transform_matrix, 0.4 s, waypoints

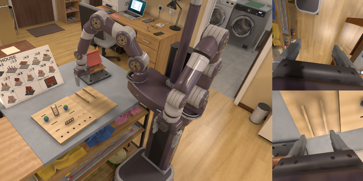R 211 -531 123, -1 1 -100, 100 0 -1, 70. L 302 203 298, 1 0 -100, 0 100 0, 94. Base. Camera 867 450 1013, -62 -48 -63, -68 73 11
right matrix: 0.002 1.000 -0.013 0.211 1.000 -0.001 0.012 -0.531 0.012 -0.013 -1.000 0.123; gripper: 0.070
left matrix: -1.000 0.001 0.005 0.302 0.001 1.000 -0.003 0.203 -0.005 -0.003 -1.000 0.298; gripper: 0.094
base: 0.000 0.000 0.000

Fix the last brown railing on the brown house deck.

right matrix: -0.039 0.999 -0.003 0.340 0.999 0.039 0.007 -0.435 0.007 -0.002 -1.000 0.099
left matrix: -1.000 0.001 0.005 0.302 0.001 1.000 -0.004 0.203 -0.005 -0.004 -1.000 0.298
